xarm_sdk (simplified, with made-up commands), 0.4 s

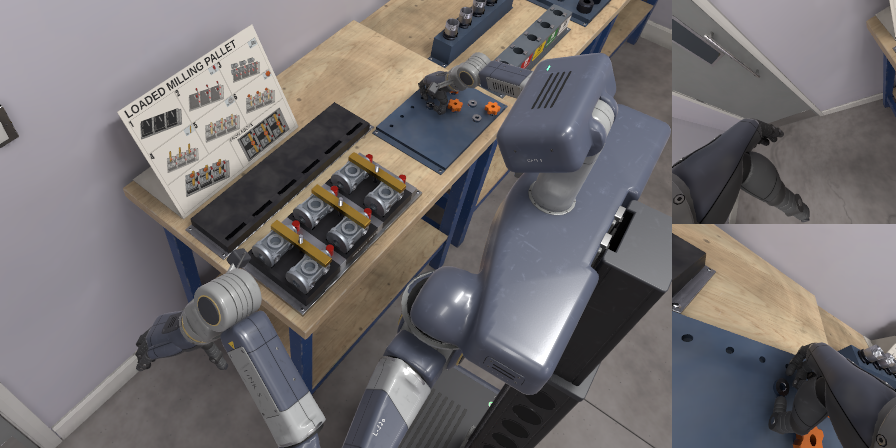R 472 -590 1, 0 0 -100, 90 -43 0, 20, tips 17 23 106, 17 71 108, 6 44 74, -10 40 66, -22 39 60. L 403 438 272, -13 7 -99, -93 -35 10, 96, tips 15 12 123, 21 -106 124, 4 -106 125, -13 -107 122, -28 -104 102. Base. Camera -4 662 1215, 31 -50 -81, -83 -56 3
right.set_servo_cartesian([472.2, -590.5, 1.3, 179.9, 0.1, 64.3])
right.set_gripper_position(177)
right.move_thumb(16.5, 22.7, 106.2)
right.move_index(16.7, 71.3, 107.7)
right.move_middle(5.8, 44.0, 74.3)
right.move_ring(-9.7, 40.2, 66.2)
right.move_little(-21.6, 39.3, 59.6)
left.set_servo_cartesian([402.9, 437.7, 271.8, 174.0, 6.3, -70.3])
left.set_gripper_position(850)
left.move_thumb(15.1, 12.0, 123.1)
left.move_index(21.1, -105.7, 124.2)
left.move_middle(4.0, -106.2, 125.3)
left.move_ring(-12.5, -106.9, 121.5)
left.move_little(-28.1, -104.4, 102.2)
base.move(0.0, 0.0, 0.0)

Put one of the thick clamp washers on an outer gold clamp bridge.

right.set_servo_cartesian([471.9, -590.5, -5.3, 179.9, 0.2, 64.4])
right.set_gripper_position(171)
right.move_thumb(16.5, 19.1, 106.2)
right.move_index(18.1, 63.3, 107.6)
right.move_middle(5.8, 44.0, 74.4)
right.move_ring(-9.7, 40.2, 66.3)
right.move_little(-21.4, 39.3, 59.6)
base.move(0.1, 0.1, 0.0)
